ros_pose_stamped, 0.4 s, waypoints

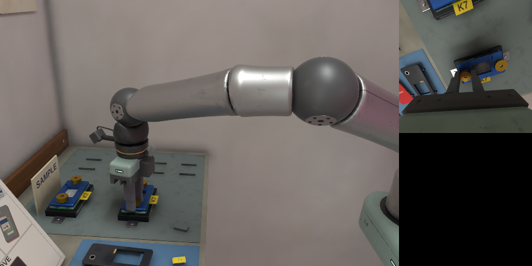R 680 5 904, 0 0 -100, -25 -97 0, 25. Base. Camera 523 627 1337, 2 -92 -38, -100 -4 4
pose: {position: {x: 0.6796, y: 0.0051, z: 0.9035}, orientation: {x: 0.992, y: -0.124, z: -0.001, w: 0.002}}
gripper: {position: 0.0248}
base: {forward: 0.0000, left: 0.0000, turn_left: 0.000}

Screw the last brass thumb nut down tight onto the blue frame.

pose: {position: {x: 0.6794, y: 0.0046, z: 0.9016}, orientation: {x: 0.992, y: -0.123, z: -0.002, w: 0.003}}
gripper: {position: 0.0398}
base: {forward: 0.0000, left: 0.0006, turn_left: 0.000}
